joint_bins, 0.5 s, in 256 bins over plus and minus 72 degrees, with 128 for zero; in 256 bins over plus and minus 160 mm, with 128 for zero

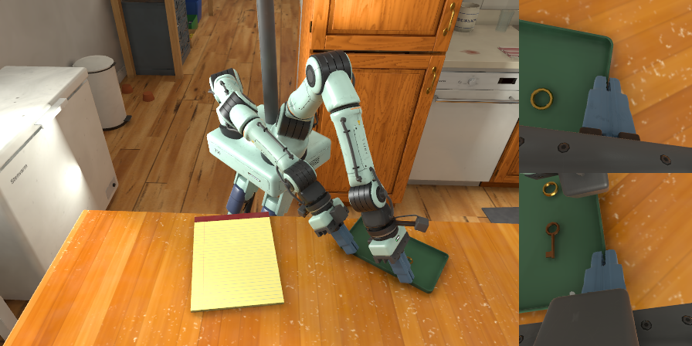R joints -58 88 32 44 -27 31 -27, 149 551 24, -13 72 -68, 98 18 0, 2. L joints 40 15 -28 106 -58 20 -92, 123 692 23, -11 57 -81, 98 18 0, 2. Torso joints 327. Camera 758 881 773, -53 -59 -61, -74 67 0

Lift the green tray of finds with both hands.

141 114 127 142 125 126 120 0 111 121 132 130 122 140 146 0 128
